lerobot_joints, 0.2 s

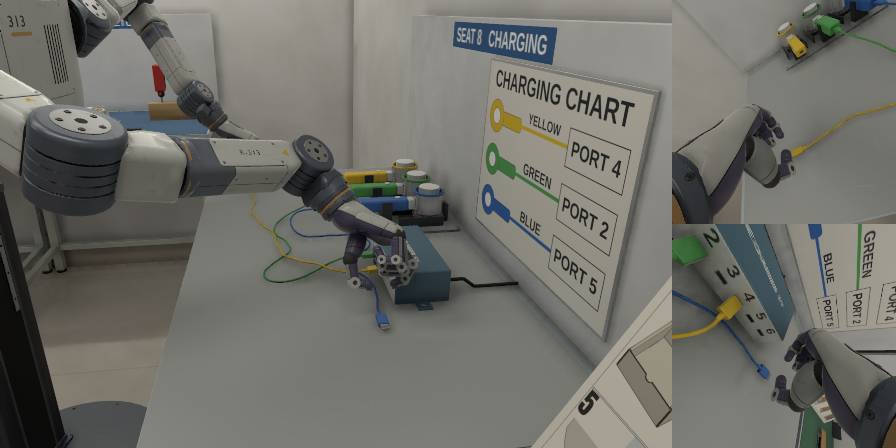R joints 68 21 -87 72 22 -70 42, 702 -156 47, 13 -51 -85, 97 23 2, 13, tips 18 27 107, 17 67 107, 6 44 74, -10 40 66, -21 39 59. L joints 38 106 -90 128 -6 -28 114, 331 458 42, 9 -10 -99, -95 -31 -6, 10, tips 17 -30 107, 17 -65 108, 6 -44 74, -10 -40 66, -21 -39 59. Torso joints 709. Base. Camera 711 -848 435, -10 92 -38, 99 11 -1
{"right_j1.pos": 67.6, "right_j2.pos": 21.0, "right_j3.pos": -86.9, "right_j4.pos": 72.0, "right_j5.pos": 22.5, "right_j6.pos": -70.4, "right_j7.pos": 42.3, "right_grip.pos": 14, "right_thumb_x.pos": 17.6, "right_thumb_y.pos": 26.9, "right_thumb_z.pos": 106.6, "right_index_x.pos": 17.4, "right_index_y.pos": 66.6, "right_index_z.pos": 107.3, "right_middle_x.pos": 6.4, "right_middle_y.pos": 43.6, "right_middle_z.pos": 73.8, "right_ring_x.pos": -10.0, "right_ring_y.pos": 40.4, "right_ring_z.pos": 66.1, "right_little_x.pos": -21.1, "right_little_y.pos": 39.2, "right_little_z.pos": 59.4, "left_j1.pos": 37.9, "left_j2.pos": 106.2, "left_j3.pos": -90.4, "left_j4.pos": 127.7, "left_j5.pos": -6.2, "left_j6.pos": -28.0, "left_j7.pos": 113.7, "left_grip.pos": 10, "left_thumb_x.pos": 17.3, "left_thumb_y.pos": -29.7, "left_thumb_z.pos": 106.5, "left_index_x.pos": 17.5, "left_index_y.pos": -64.8, "left_index_z.pos": 107.8, "left_middle_x.pos": 5.9, "left_middle_y.pos": -43.6, "left_middle_z.pos": 74.0, "left_ring_x.pos": -10.0, "left_ring_y.pos": -40.5, "left_ring_z.pos": 65.7, "left_little_x.pos": -21.2, "left_little_y.pos": -39.3, "left_little_z.pos": 59.4, "t1.pos": 709.0, "forward.pos": 0.0, "left.pos": 0.0, "turn_left.pos": 0.0}

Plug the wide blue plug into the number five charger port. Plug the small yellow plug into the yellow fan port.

{"right_j1.pos": 67.5, "right_j2.pos": 21.0, "right_j3.pos": -87.0, "right_j4.pos": 71.7, "right_j5.pos": 22.3, "right_j6.pos": -70.0, "right_j7.pos": 42.2, "right_grip.pos": 14, "right_thumb_x.pos": 17.6, "right_thumb_y.pos": 26.9, "right_thumb_z.pos": 106.6, "right_index_x.pos": 17.4, "right_index_y.pos": 66.6, "right_index_z.pos": 107.3, "right_middle_x.pos": 6.4, "right_middle_y.pos": 43.7, "right_middle_z.pos": 73.9, "right_ring_x.pos": -10.0, "right_ring_y.pos": 40.4, "right_ring_z.pos": 66.3, "right_little_x.pos": -21.3, "right_little_y.pos": 38.9, "right_little_z.pos": 58.7, "left_j1.pos": 38.3, "left_j2.pos": 106.3, "left_j3.pos": -91.6, "left_j4.pos": 127.2, "left_j5.pos": -7.8, "left_j6.pos": -27.5, "left_j7.pos": 114.8, "left_grip.pos": 10, "left_thumb_x.pos": 17.6, "left_thumb_y.pos": -30.0, "left_thumb_z.pos": 106.8, "left_index_x.pos": 17.2, "left_index_y.pos": -64.8, "left_index_z.pos": 108.0, "left_middle_x.pos": 5.9, "left_middle_y.pos": -43.4, "left_middle_z.pos": 74.0, "left_ring_x.pos": -10.0, "left_ring_y.pos": -40.6, "left_ring_z.pos": 65.9, "left_little_x.pos": -21.0, "left_little_y.pos": -39.3, "left_little_z.pos": 59.5, "t1.pos": 709.0, "forward.pos": 0.1, "left.pos": 0.0, "turn_left.pos": 0.0}
